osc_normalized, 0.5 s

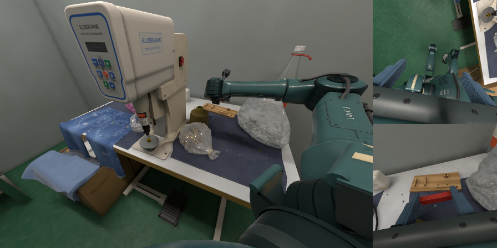R 528 -514 934, 50 -71 -49, -82 -57 0, 59. L 316 156 1237, 0 0 -100, 0 -100 0, 110. Base. Head -32 35. Camera 104 -47 1190, 69 -43 -57, -53 -85 0

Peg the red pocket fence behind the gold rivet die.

[-0.264, 0.681, 0.071, 0.004, -0.005, 0.214, 0.11, 0.000, 0.000, 0.000, 0.000, 0.000, 0.000, -1.00, 0.000, 0.000, 0.000, 0.000, 0.000]
